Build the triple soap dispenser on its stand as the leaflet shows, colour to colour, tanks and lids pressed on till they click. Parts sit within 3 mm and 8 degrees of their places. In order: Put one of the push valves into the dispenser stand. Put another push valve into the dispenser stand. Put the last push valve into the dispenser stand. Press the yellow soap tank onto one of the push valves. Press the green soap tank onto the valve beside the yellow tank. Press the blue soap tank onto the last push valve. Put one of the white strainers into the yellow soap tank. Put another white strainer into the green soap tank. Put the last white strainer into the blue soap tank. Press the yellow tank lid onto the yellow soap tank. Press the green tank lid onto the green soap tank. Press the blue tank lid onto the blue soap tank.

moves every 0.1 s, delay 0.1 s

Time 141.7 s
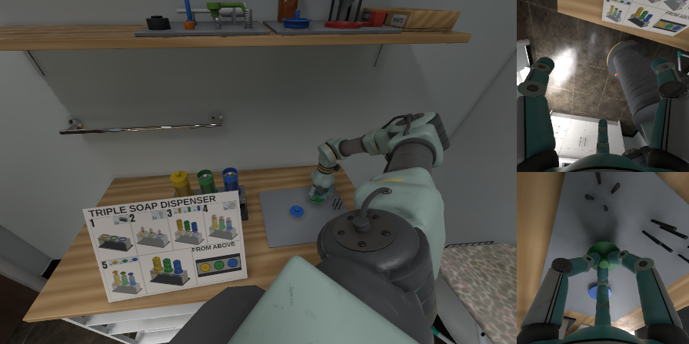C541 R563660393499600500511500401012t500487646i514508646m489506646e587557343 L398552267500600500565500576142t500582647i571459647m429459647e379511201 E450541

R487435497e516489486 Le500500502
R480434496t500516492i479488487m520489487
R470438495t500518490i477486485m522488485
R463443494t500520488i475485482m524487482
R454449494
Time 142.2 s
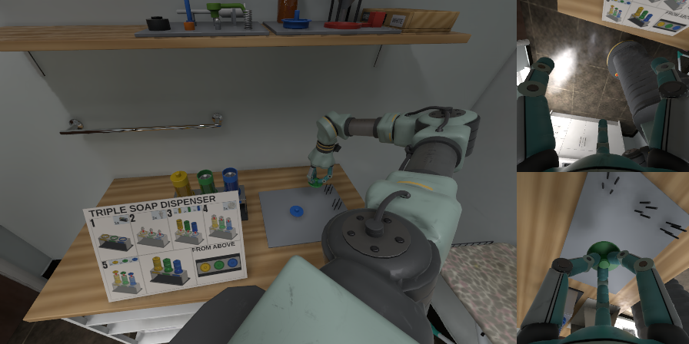C541 R555633392499600501511501401011t500487646i514508646m489506646e594552337 L398552268500600500565500576142t500582647i571459647m429459647e379511202 E450541

R447455493
R442463492t500519489m524487483
R439469491
R436476491
R434480491
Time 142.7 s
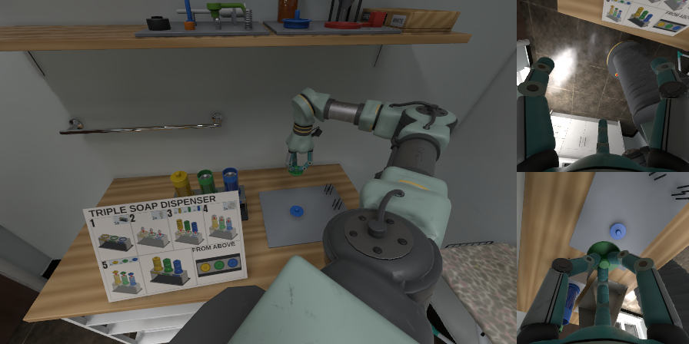C541 R531616390500600500511501401011t500487646i514508646m489506646e587553343 L398552268500600500565500576142t500582647i571459647m429459647e379511202 E450541

R433484491
R433485491
R433485491e445503527
R433486491
R433485491
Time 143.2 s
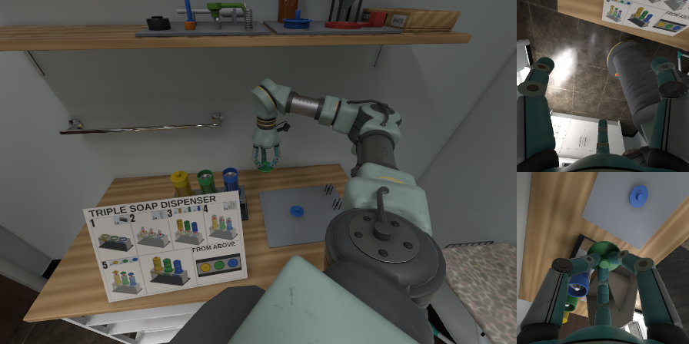C541 R502610387500600500511500401011t500487646i514508646m489506646e568557355 L398552267500600500565500576142t500582647i571459647m429459647e380511201 E450541

R433486490
R432487490
R433489490
R434491491
R438494491
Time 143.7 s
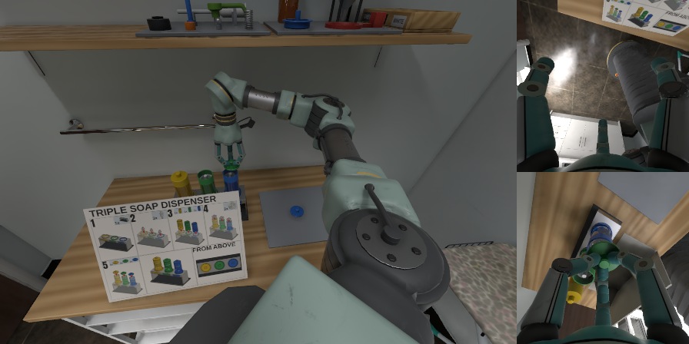C541 R473605383500600500511500401011t500487646i514508646m489506646e542556362 L398552267500600500565500576142t500582647i571459647m429459647e380511201 E450541

R446498492
R457503493
R471506495
R482508496
R492507498
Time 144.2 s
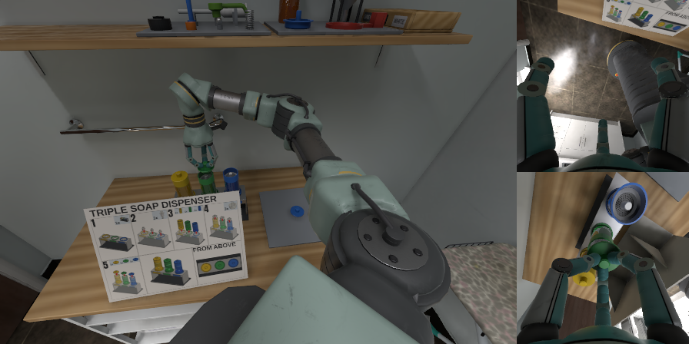C541 R452606381500600500511500401011t500487646i514508646m489506646e521556363 L398552267500600500565500576142t500582647i571459647m429459647e380511202 E450541

R497505499
hold
hold
hold
R501503498
R502507498t501519489i474484481m524488483
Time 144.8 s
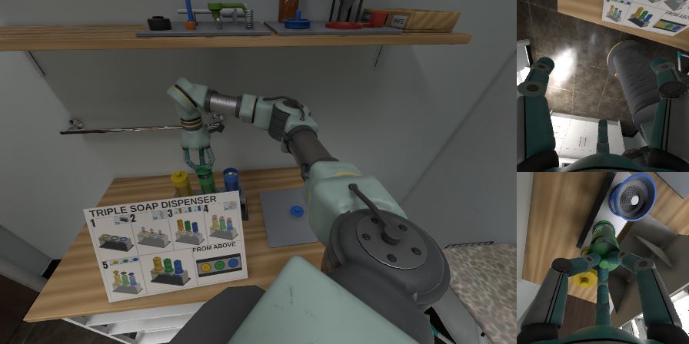C541 R451608381499600500511500401011t500487646i514508646m489506646e519558362 L398552267500600500565500576142t500582647i571459647m429459647e380511201 E450541

R502510499
R501510499
R501509499
R500507498
R500507498
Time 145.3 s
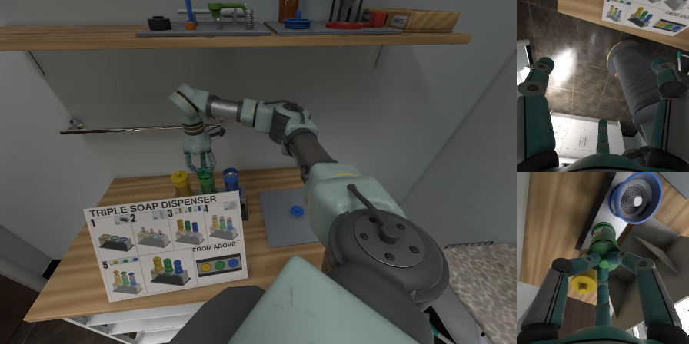C541 R451612381499600500511500401011t500487646i514508646m489506646e519560362 L398552267500600500565500576142t500582647i571459647m429459647e380511201 E450541

R500507498
R501507498
R501507498t501519489i475485482
R501509499
R501509499
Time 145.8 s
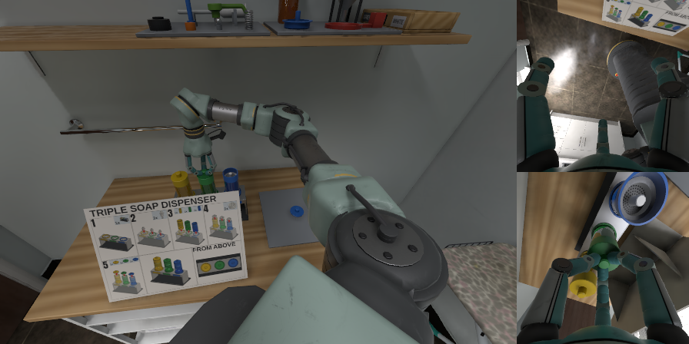C541 R451615382499600501511501401011t500487646i514508646m489506646e519562363 L398552267500600500565500576142t500582647i571459647m429459647e380511202 E450541

R501509498
hold
Ri475486483m524486482
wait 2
R501505498
R500502498
R500499498
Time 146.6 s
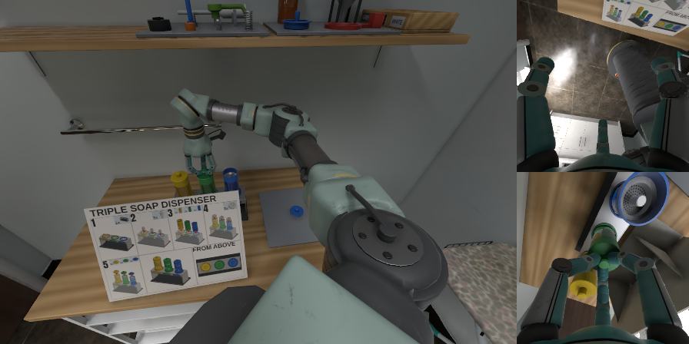C541 R450615382499600501511501401011t500487646i514508645m489506646e519562363 L398552268500600500565500576142t500582647i571459647m429459647e380511202 E450541

R500497498t500515492i481489488m519489488
Rt500505498i493496497m507496497
Rt500499500i501500500m499500500
Rt500498500i501501500m498501500
Rt500497499i502501499m497501499
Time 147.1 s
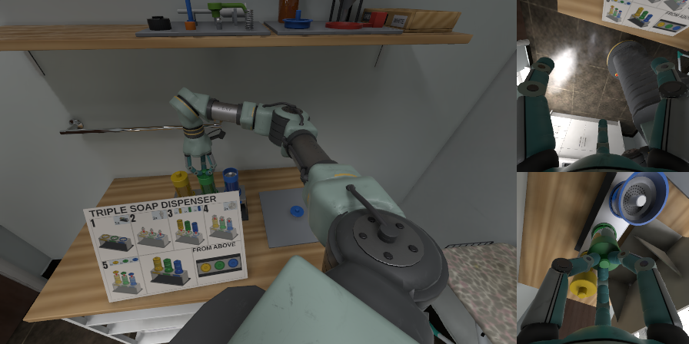C541 R451614381500600500511500401013t500486646i515509646m489507646e519561362 L398552267500600500565500576142t500582647i571459647m429459647e380511201 E450541

R501498498t500496499i503502499m497502499
Rt500495500i504502500m495503500
Ri503502501
Rt500497501i500500501
Rm498501501
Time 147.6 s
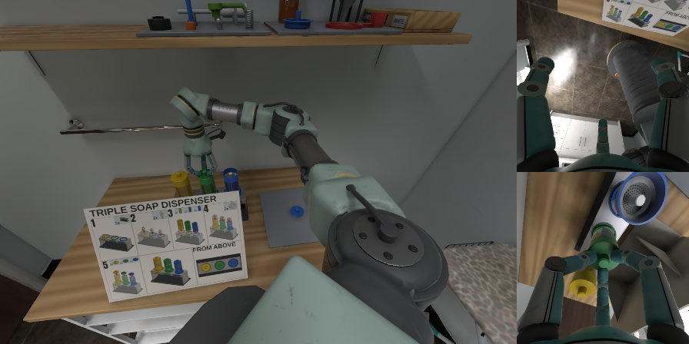C541 R451614381499600500511500401025t500480646i519511646m483509646e519561362 L398552267500600500565500576142t500582647i571459647m429459647e380511201 E450541

hold
hold
R500489499
R503479498
R517472495
R535473492t500497500i502502500m498502500
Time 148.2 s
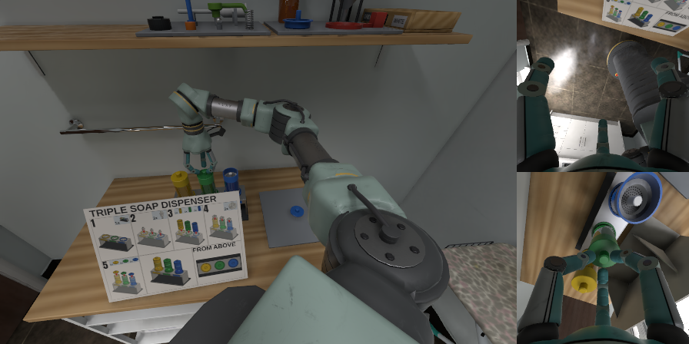C541 R451610381499600500511500401026t500479646i518510646m482510647e519560362 L398552267500600500565500576142t500582647i571459647m429459647e380511201 E450541

R552484490
R561495489
R565506489
R565510490i501500500m499500500
R564513491
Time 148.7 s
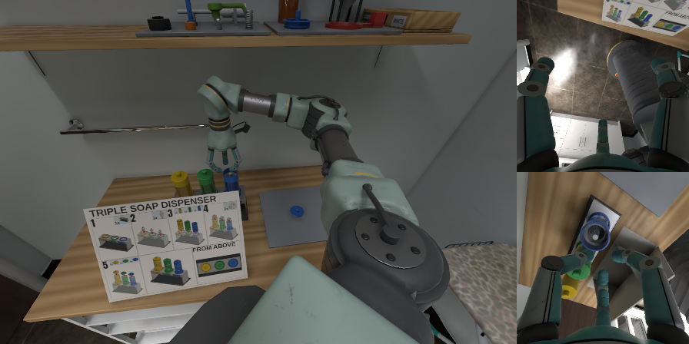C541 R474607377499600501511501401031t500476646i520512646m480512647e540557363 L398552267500600500565500576142t500582647i571459647m429459647e380511201 E450541

R564515493
R564516495
R564518497
R563520498
R561523500
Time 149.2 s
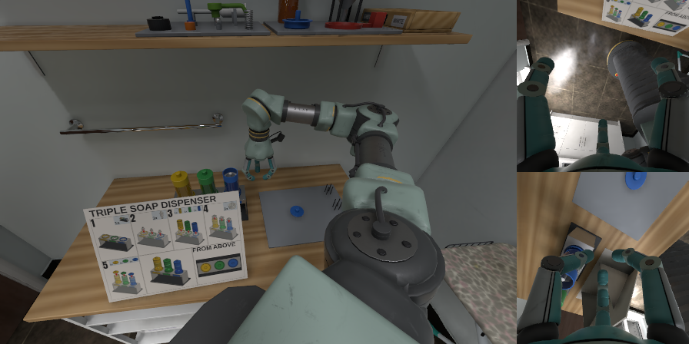C541 R502614375499600501511501401032t500476646i521512646m479512647e568558355 L398552267500600500565500576142t500582647i571459647m429459647e380511202 E450541

R559527502
R557531503
R553537503
R548542504
R540547504
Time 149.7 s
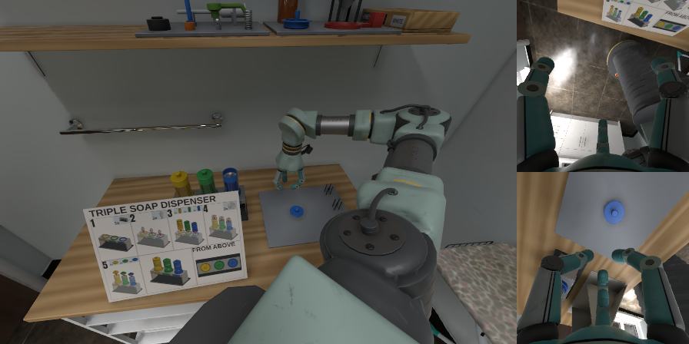C541 R527628377499600500511500401032t500476646i521512646m479512647e586554344 L398552268500600500565500576142t500582647i571459647m429459647e379511202 E450541

R533550503
R523548501
R515543500
R508533500
R504524499
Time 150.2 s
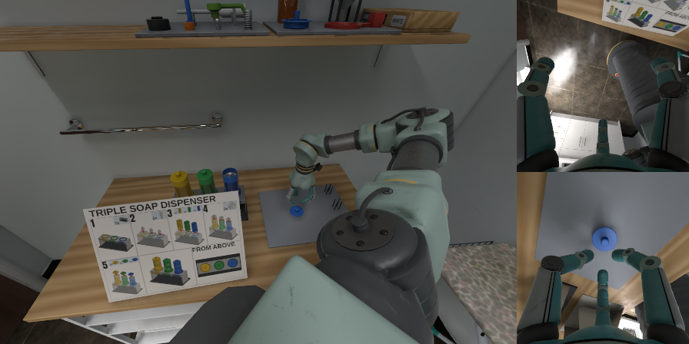C541 R539649378499600500511500401032t500476646i521512646m479512647e589554342 L398552268500600500565500576142t500582647i571459647m429459647e379511202 E450541

R502515499
R501510498
hold
hold
R500499499
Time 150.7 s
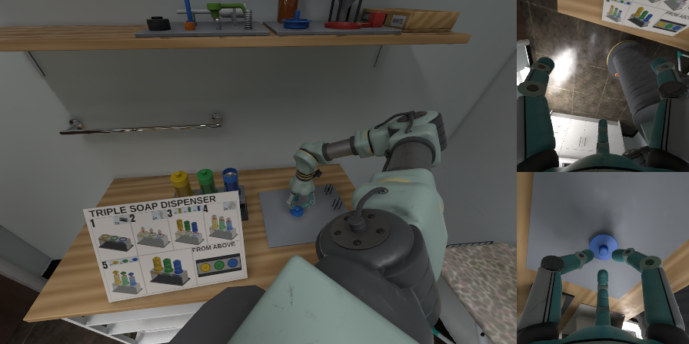C541 R539656378499600500511500401032t500476646i521512646m479512647e587557343 L398552268500600500565500576142t500582647i571459647m429459647e379511202 E450541

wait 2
R500503499
R501509499
R501514498
R501516498
R500516498
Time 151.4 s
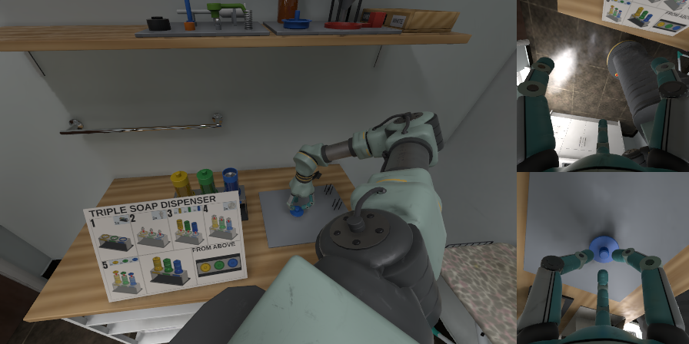C541 R539659378499600500511500401032t500476646i521512646m479512647e586558344 L398552268500600500565500576142t500582647i571459647m429459647e379511202 E450541

R500514499
R500509499
hold
hold
Rt500504500i497498500m504498500
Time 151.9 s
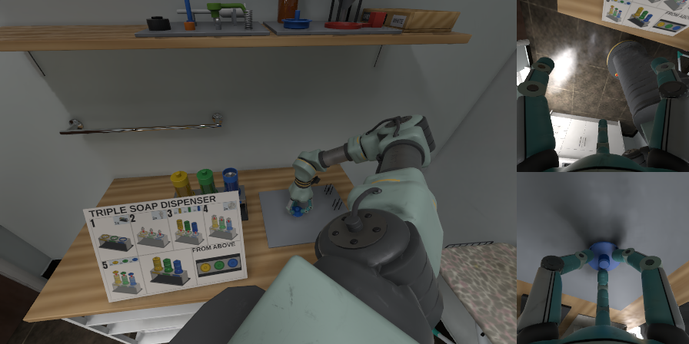C541 R540665378499600500511500401032t500476646i521512646m479512647e584560346 L398552268500600500565500576142t500582647i571459647m429459647e379511202 E450541

Rt500505500i496498500
Ri496498500m504497500
Rt500505500i496498500m505497500
Rt500505500i496498500m505497500
Ri496498500m505497500
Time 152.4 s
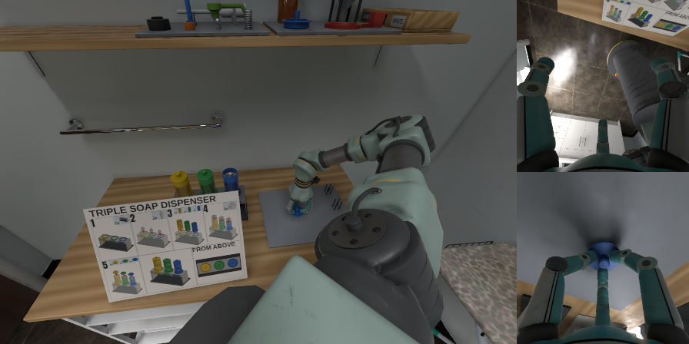C541 R540665378499600500511500401022t500481646i517510646m483509647e584560346 L398552268500600500565500576142t500582647i571459647m429459647e379511202 E450541

Rt500505500i496498500m505497500
Rt500503500i500499500m505497500
Rt500504498i494496497m506496497
Rt500512493i484490490m516491489
Rt500518489i476487484m522487483
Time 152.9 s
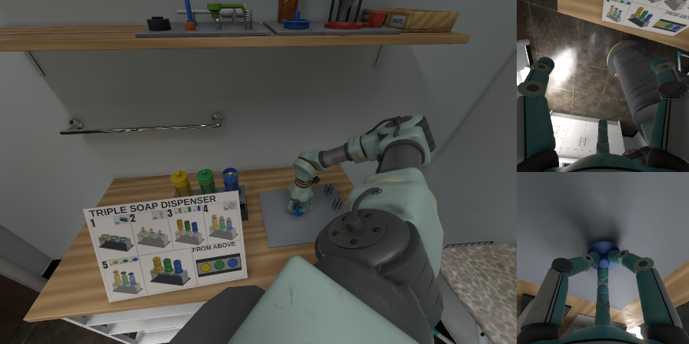C541 R540664378499600500511500401014t500486647i515508647m488507647e584560346 L398552268500600500565500576142t500582647i571459647m429459647e379511202 E450541

Rt500514492i481490488m518490488
R500498498t500513493m517491489
hold
hold
hold
R500488499
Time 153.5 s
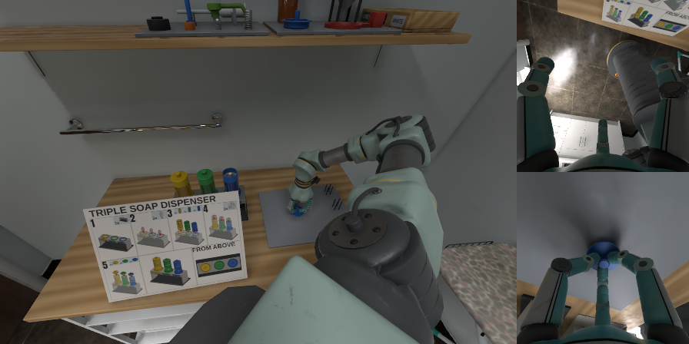C541 R540665378499600500511500401012t500487646i514508646m489506646e584560346 L398552268500600500565500576142t500582647i571459647m429459647e379511202 E450541

R499475499
R494456500
R488444499
R479437500
R471437500t500515492i479488487m519490487
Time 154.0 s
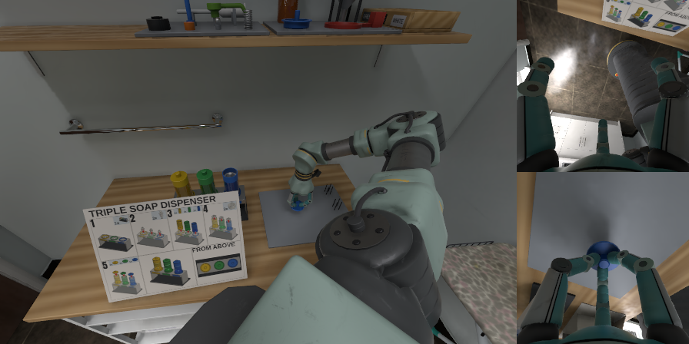C541 R538653378499600501511501401012t500487646i514508646m489506646e587556343 L398552268500600500565500576142t500582647i571459647m429459647e379511201 E450541

R462441502t500517490i476487484m522488485
R456445502t500519489i474485482m524487483
R451450503
R447453503
R444456503e456509527
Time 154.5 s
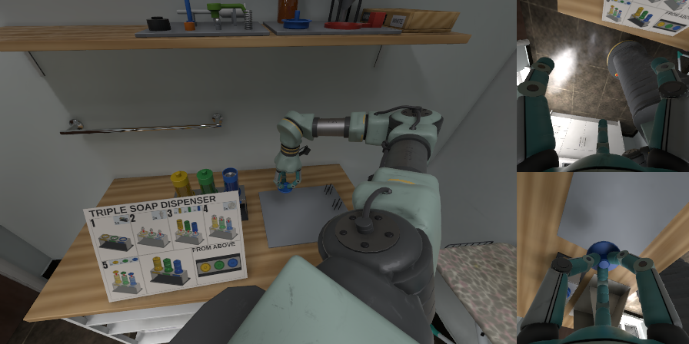C541 R522628380499600501511501401011t500487646i514508646m489506646e583556346 L398552268500600500565500576142t500582647i571459647m429459647e379511202 E450541

R442459502e449504528
R441461502500500499500e443500527
R440464502
R440468503
R441473503
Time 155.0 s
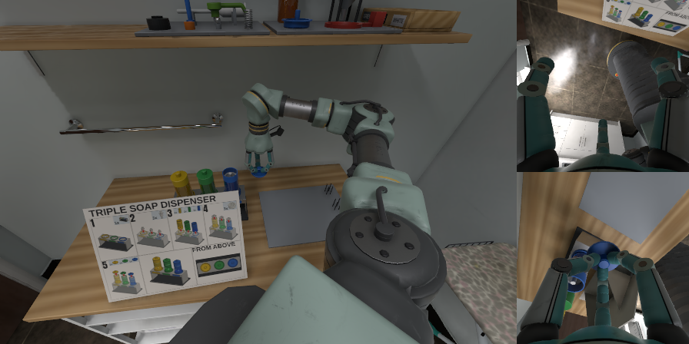C541 R497610382500600500511500401011t500487646i514508646m489506646e563557357 L398552267500600500565500576142t500582647i571459647m429459647e380511202 E450541

R447484503
R455495502
R470506501
R483510499
R494510499
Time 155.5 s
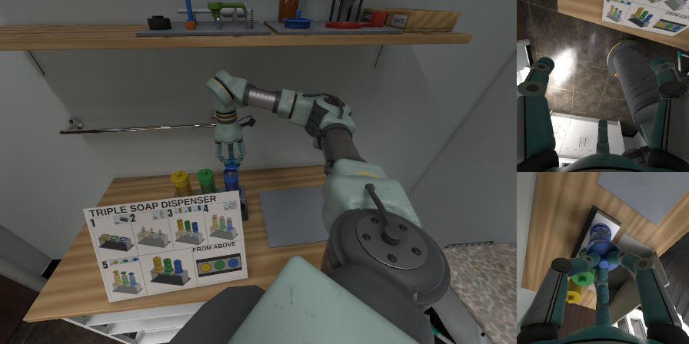C541 R475605384500600500511500401011t500487646i514508646m489506646e542556363 L398552267500600500565500576142t500582647i571459647m429459647e380510201 E450541

R499506499
R500503499
R500500498
Rm524488483
hold
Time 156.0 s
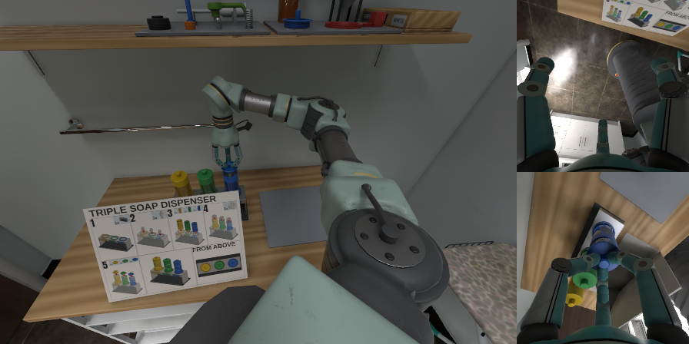C541 R473608384500600500511500401011t500487646i514508646m489506646e540558363 L398552267500600500565500576142t500582647i571459647m429459647e380510201 E450541

hold
R501502498
R501506498
R501509498
R501509498
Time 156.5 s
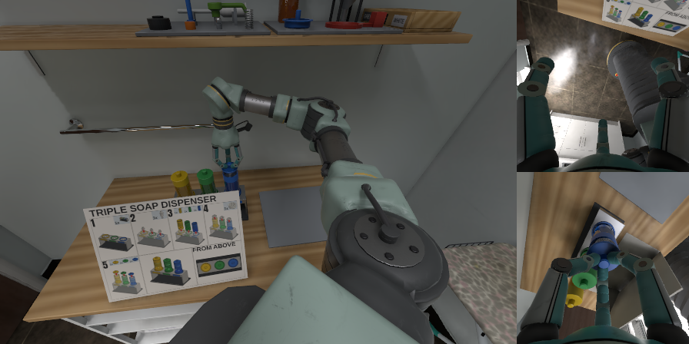C541 R473609384500600500511500401011t500487646i514508646m489506646e540559363 L398552267500600500565500576142t500582647i571459647m429459647e380510202 E450541

R501508498
R500507498
R500508499
R500508499
R500507499
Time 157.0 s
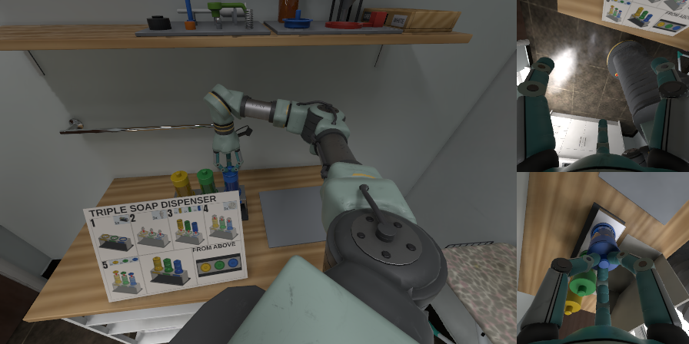C541 R473614384500600500511500401011t500487646i514508646m489506646e540561362 L398552267500600500565500576142t500582647i571459647m429459647e380510201 E450541

R500507498
R500508498
R501509498
Rt501519489i475485482m524489483
Ri475486483m524487482
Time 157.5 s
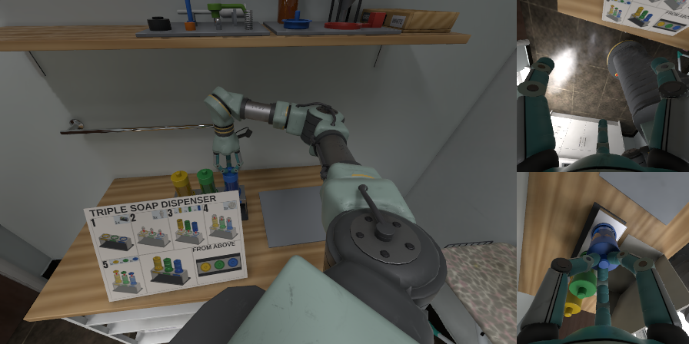C541 R473615385500600501511501401011t500487646i514508645m489506646e540562363 L398552268500600500565500576142t500582647i571459647m429459647e380511202 E450541

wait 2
R501505498
R501502498500500500500
R501499498
R501497498t500514492i481489488m519490488
Rt500505498i493496497m507496497
Rt500499500i501500500m499500500
